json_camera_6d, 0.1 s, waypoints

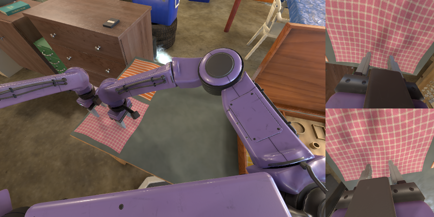R -172 55 628, 0 54 84, 40 -77 50, 50. L -309 5 660, 1 54 84, -39 78 -49, 50. Base. Camera 582, 0 -54 -84
{"right": {"position": [-0.172, 0.055, 0.628], "rotation": [-0.918, -0.333, 0.216, 0.396, -0.772, 0.496], "gripper": 0.050}, "left": {"position": [-0.309, 0.005, 0.660], "rotation": [0.920, 0.327, -0.216, -0.391, 0.777, -0.493], "gripper": 0.050}, "base": [0.000, 0.000, 0.000]}

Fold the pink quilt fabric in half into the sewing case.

{"right": {"position": [-0.173, 0.060, 0.633], "rotation": [-0.918, -0.336, 0.212, 0.397, -0.772, 0.496], "gripper": 0.050}, "left": {"position": [-0.311, 0.008, 0.667], "rotation": [0.917, 0.337, -0.213, -0.398, 0.773, -0.493], "gripper": 0.050}, "base": [0.000, 0.000, 0.000]}
